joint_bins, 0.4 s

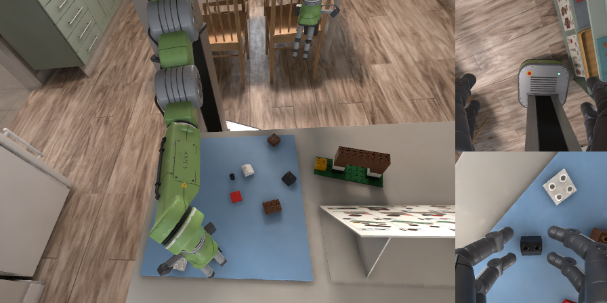R joints 62 34 18 39 143 112 -75, 344 -686 910, -1 0 -100, -92 39 1, 40, tips 19 -28 146, 18 28 146, -18 28 146, -18 -28 147. L joints -15 -47 81 76 125 141 -130, 370 117 987, 0 0 -100, 0 -100 0, 126, tips 18 74 147, 18 -74 147, -18 -74 147, -18 74 147. Torso joints 819. Base. Camera 526 -744 1565, -33 46 -83, 90 42 -13

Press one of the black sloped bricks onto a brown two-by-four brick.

128 133 117 123 136 113 137 81 128 128 128 128 128 128 128 128 128 128 128 128 128 128 128 128 128 128 128 255 128 128 128 128 128 128 128 128 128 128 128 128 128 128 128 128
